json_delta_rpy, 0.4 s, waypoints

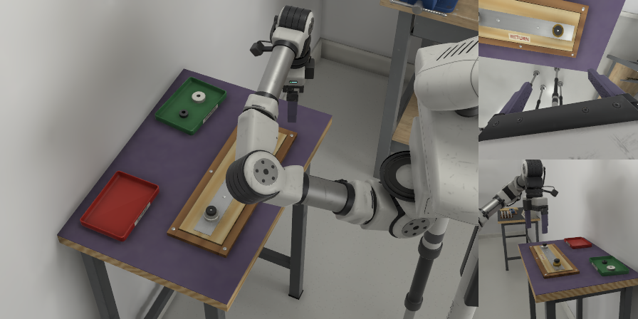R 483 -272 197, 0 0 -100, -1 -100 0, 110. Base. Camera 492 1043 1496, 6 -65 -75, -100 -6 -3

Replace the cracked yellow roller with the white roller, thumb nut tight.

{"arm": {"position": {"x": 47.0, "y": -11.9, "z": -43.3}, "rotation": {"roll": 0.0, "pitch": -0.3, "yaw": -22.7}, "grip": 0.65}, "base": {"forward": 0.4, "left": -0.5, "turn_left": 0.0}}
